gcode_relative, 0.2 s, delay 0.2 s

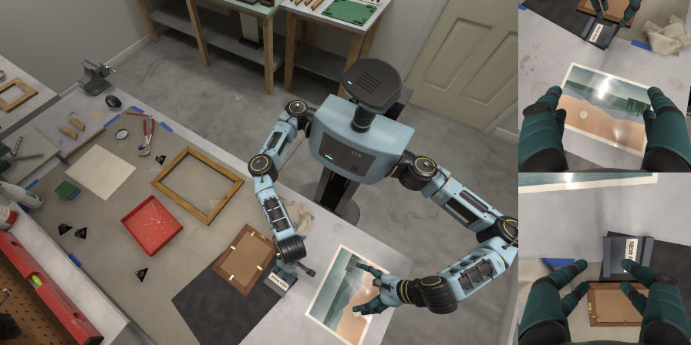R 534 33 93, 0 0 -100, 100 -1 0, 45, tips 18 -31 131, 19 30 131, -19 31 131, -19 -30 131. L 470 266 151, 20 -53 -82, -93 -36 0, 112, tips 19 66 131, 19 -66 131, -19 -66 131, -19 66 131. Base. Camera 704 93 1047, -38 -34 -86, -59 81 -6

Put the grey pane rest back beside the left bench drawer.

T1 G91 G1 X0.0 Y0.1 Z-22.1 A-0.1 B0.1 C0.6 S45.2
